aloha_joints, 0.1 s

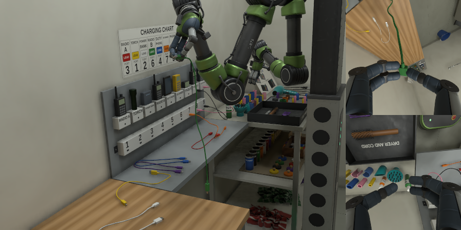R joints 44 -12 126 -20 -77 -131, 338 -487 219, 23 0 -97, 0 100 0, 21, tips 0 -19 129, 12 19 131, -12 19 131. L joints 45 18 143 -72 -110 -129, 236 597 515, 1 57 -82, -82 47 32, 11, tips 0 14 128, 12 -15 130, -12 -13 131. Torso joints 816. Base. Camera -281 1555 646, 48 -83 -27, -87 -49 -6
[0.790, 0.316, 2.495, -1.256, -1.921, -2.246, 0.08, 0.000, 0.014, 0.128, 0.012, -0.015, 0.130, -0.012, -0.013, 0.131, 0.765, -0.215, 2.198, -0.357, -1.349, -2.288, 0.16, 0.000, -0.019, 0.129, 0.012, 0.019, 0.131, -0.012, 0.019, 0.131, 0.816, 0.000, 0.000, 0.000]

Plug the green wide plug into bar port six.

[0.533, 0.356, 2.494, -1.386, -1.923, -2.438, 0.00, 0.000, 0.007, 0.125, 0.012, -0.008, 0.127, -0.012, -0.007, 0.127, 0.767, -0.215, 2.198, -0.355, -1.348, -2.290, 0.17, 0.000, -0.019, 0.129, 0.012, 0.019, 0.130, -0.012, 0.019, 0.131, 0.816, 0.000, 0.000, 0.000]
